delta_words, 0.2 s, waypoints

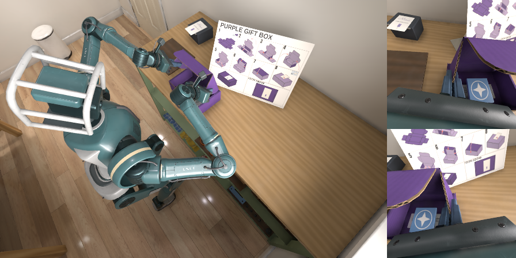R -6 716 554, 51 65 56, 77 -5 -64, 2. L -153 717 729, 66 64 39, 48 5 -88, 2. Base. Camera 1698, -10 89 45, 99 11 0

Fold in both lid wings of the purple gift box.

R left 9 down 1 away 7 tipaway 3 cw 9 close 2 L right 5 down 1 near 8 tipnear 1 ccw 9 tipright 2 close 2 B500500500
